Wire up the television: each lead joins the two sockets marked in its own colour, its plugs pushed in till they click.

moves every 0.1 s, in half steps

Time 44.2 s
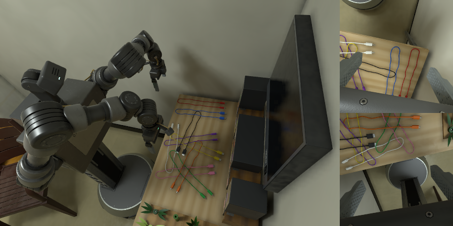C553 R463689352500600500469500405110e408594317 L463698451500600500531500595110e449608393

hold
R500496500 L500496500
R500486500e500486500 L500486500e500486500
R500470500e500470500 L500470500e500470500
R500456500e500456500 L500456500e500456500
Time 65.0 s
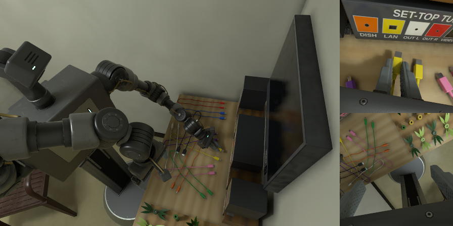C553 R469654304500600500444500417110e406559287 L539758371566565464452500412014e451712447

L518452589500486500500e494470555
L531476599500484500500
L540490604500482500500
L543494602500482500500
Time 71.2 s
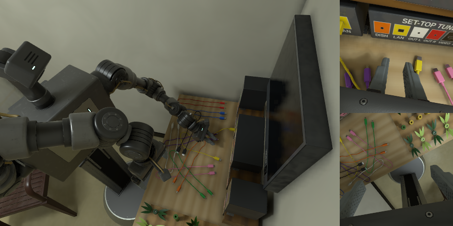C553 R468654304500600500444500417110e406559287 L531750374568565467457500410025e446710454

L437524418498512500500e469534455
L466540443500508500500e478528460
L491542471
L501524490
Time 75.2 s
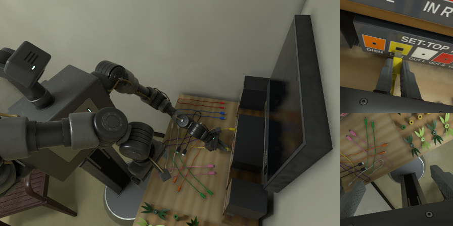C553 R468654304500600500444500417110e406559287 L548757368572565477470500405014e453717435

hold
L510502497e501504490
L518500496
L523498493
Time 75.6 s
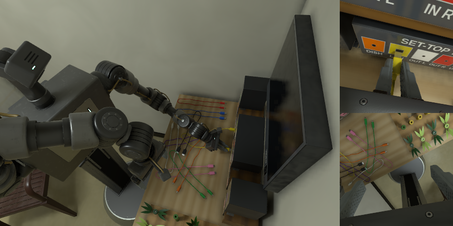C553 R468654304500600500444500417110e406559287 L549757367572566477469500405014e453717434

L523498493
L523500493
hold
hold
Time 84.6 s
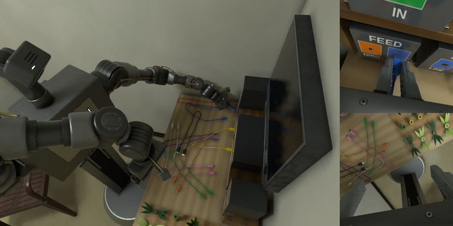C553 R468654305500600500444500417110e406559287 L571756435573564477470500405014e461696463

L515500494
hold
L508500497
hold
hold
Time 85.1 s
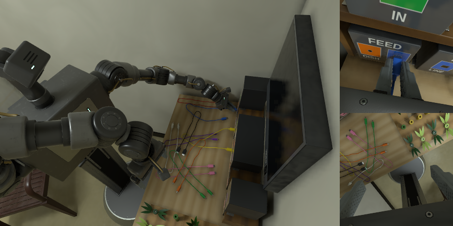C553 R468654305500600500444500417110e406559287 L572756434573565477470500405014e462695463

R502500498 L517500494
L523500491
L527500491
L527500491
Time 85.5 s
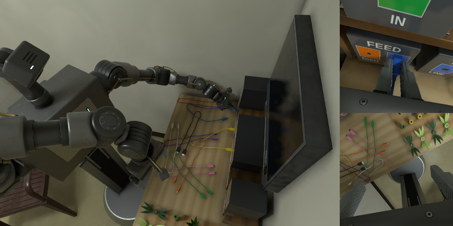C553 R467654305500600500444500417110e406559287 L573756434573565477470500405014e464695462

L525500491
hold
L515500494
R510504497 L506500497
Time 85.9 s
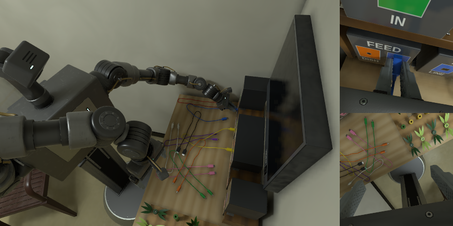C553 R468654305500600500444500417110e406559287 L573756434573565478470500405014e464695462

L502500498
L498500498e492506499
L498500498e494506497
R500500500 L498500500
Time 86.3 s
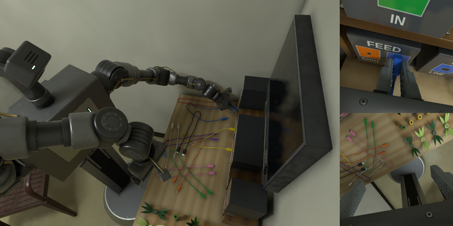C553 R468654304500600500444500417110e406559286 L573756434573564478470501405014e463696462

hold
hold
L498498498500500500511
hold
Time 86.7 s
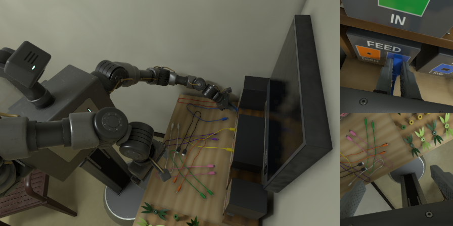C553 R469654304500600500444500417110e406559287 L573756434573564477470501405014e463696462

hold
hold
hold
L500500500
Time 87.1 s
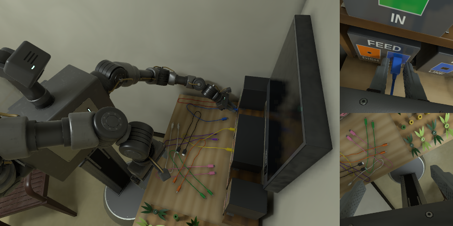C553 R468654304500600500444500417110e406559287 L573756434573564477470500405025e462696462

L490492503
L473474507
L447454510500498500500
L425444510500492500500e427486554
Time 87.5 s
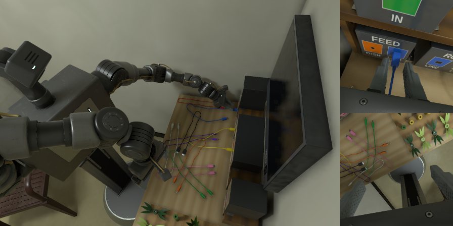C553 R469654304500600500444500417110e406559287 L568752435573564478471501404025e457694467

L413444497500484500500e418498543
L411450482500472500500e418516521
R500500498 L426466464500464500500e435536491
L448486451500460500500
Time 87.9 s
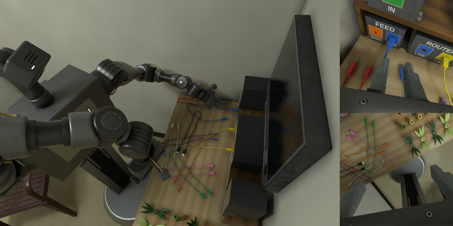C553 R468654305500600500444500417110e406559287 L551742432576564492490501401025e442696472

L460516444500460500500
L460548448500462500500
L464570464500470500500
L482570484500482500500
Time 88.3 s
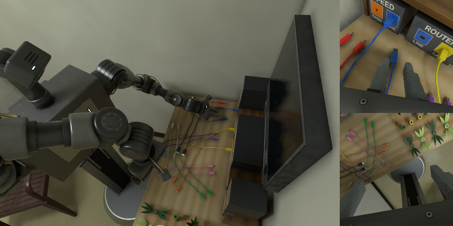C553 R468654304500600500444500417110e406559287 L544751423576564510512501401025e438708461

L498550498
L504526500
hold
hold
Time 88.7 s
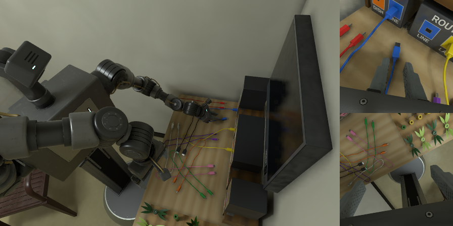C553 R469654304500600500444500417110e406559287 L544757423576564511514501401025e438710458

hold
hold
hold
L517514504500502500500
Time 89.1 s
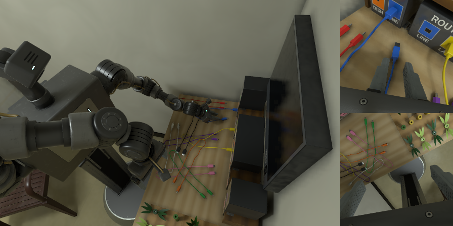C553 R468654304500600500444500417110e406559287 L544757423576564511514501401025e438710458

L533528506
L543534507500502500500e526508477
L543536505500502500500e525510473
L537532504
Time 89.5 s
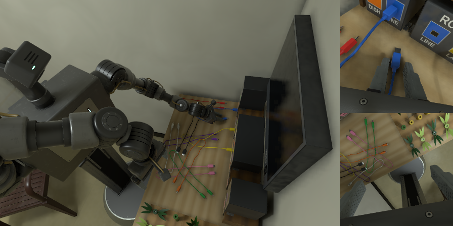C553 R469654304500600500444500417110e406559287 L553763424576564510513501401025e442711454

L531526505
L518516502
L508506501
hold
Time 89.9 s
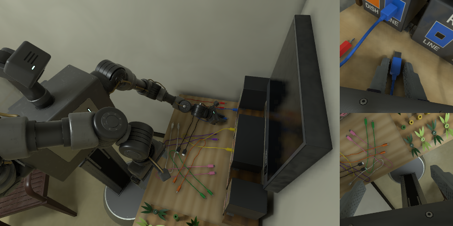C553 R468654304500600500444500417110e406559287 L556766424576564510512501401025e446712451

hold
L502500500500500500475
hold
hold
hold
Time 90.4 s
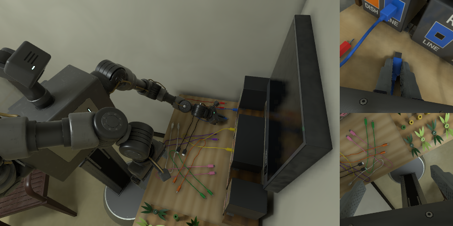C553 R468654304500600500444500417110e406559287 L556766424576564510512500401014e446712451

hold
hold
L492478503
L486456504500502500500
L484438498500510500500
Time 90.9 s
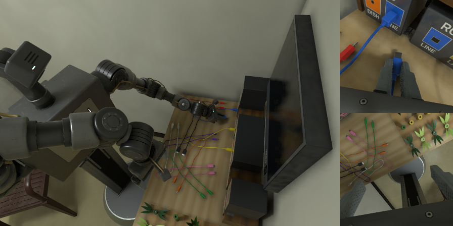C553 R469654304500600500444500417110e406559287 L554761425576564509511500401014e445710454

L485438490500520500500
L492452483500530500500e494474539
L500476478500534500500
L505490473498536500500
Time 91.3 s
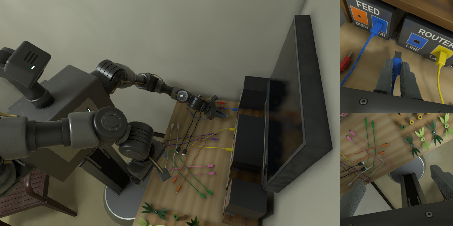C553 R468654304500600500444500417110e406559287 L553753421577564494492501400014e444706461

L509494473498536500500
L519502472500534500500
L531512470500528500500
L539520474500516500500
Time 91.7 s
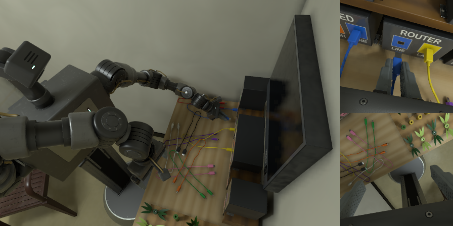C553 R468654304500600500444500417110e406559287 L558754416574564478472500404014e450702463

L540520481
L525514491500502500500
L510506497
hold
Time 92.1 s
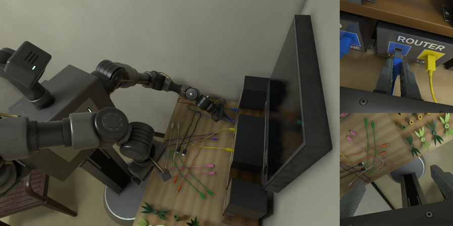C553 R469654304500600500444500417110e406559287 L562757414573564477470500405014e455702460

hold
hold
hold
L510500497
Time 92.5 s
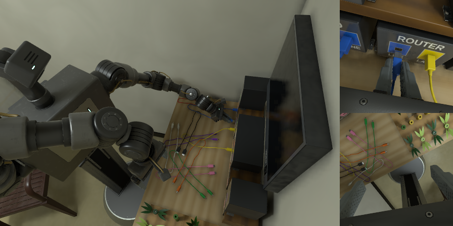C553 R468654304500600500444500417110e406559287 L562757414573564477470500405014e455702460

L517498494
L523498493
L521498494
L515498494
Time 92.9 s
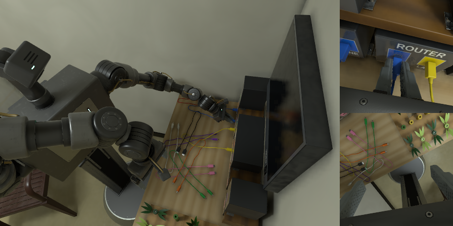C553 R468654304500600500444500417110e406559287 L565756413573564477470500405014e458702458

L510498497500500500500
hold
L510500497
hold
hold
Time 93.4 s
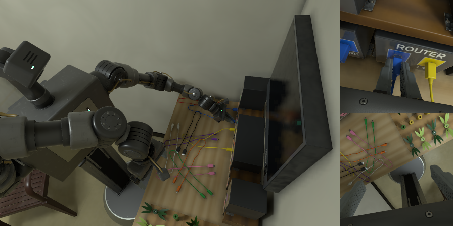C553 R468654305500600500444500417110e406559287 L565756413573565477470500405014e459702458

L515500494
L523500491e512506483
L527500491e516506478
L527500491
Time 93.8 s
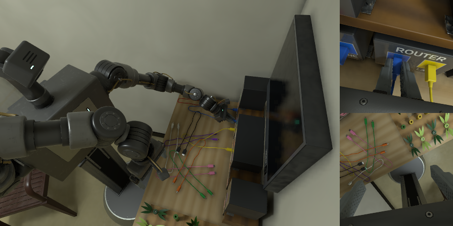C553 R468654305500600500444500417110e406559287 L567756413573565477470500405014e460702456

L525500491
L523500493
R510504497 L515500494
L506498497
